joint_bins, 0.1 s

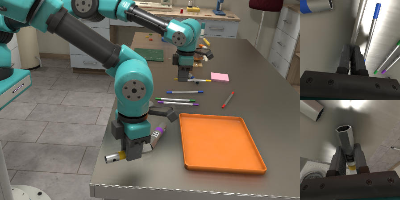R joints 2 50 76 -25 56 -24, 742 -329 46, 0 0 -100, 59 -81 0, 20. L joints -9 71 39 -22 75 -156, 846 172 48, 0 2 -100, 15 -99 -2, 7. Camera 847 -890 497, -10 88 -47, 99 15 6

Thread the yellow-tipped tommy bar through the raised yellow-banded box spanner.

124 126 127 127 135 135 1 122 121 146 117 125 130 0
